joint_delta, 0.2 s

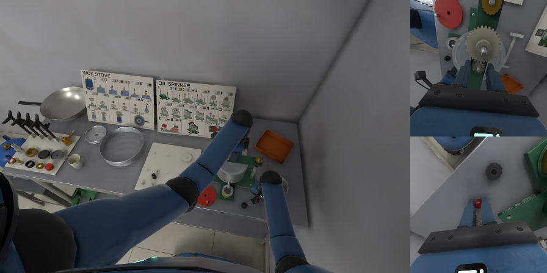R joints -6 5 73 0 -78 35, 450 -177 16, 0 0 -100, 48 88 0, 17. L joints -27 32 68 0 -100 -63, 560 -32 204, -1 0 -100, 100 -1 -1, 37. Torso joints 835. Base. Camera 102 12 951, 58 10 -81, 17 -98 0

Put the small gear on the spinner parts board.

R500500500500499499483 L499495496496513504500 B500500500
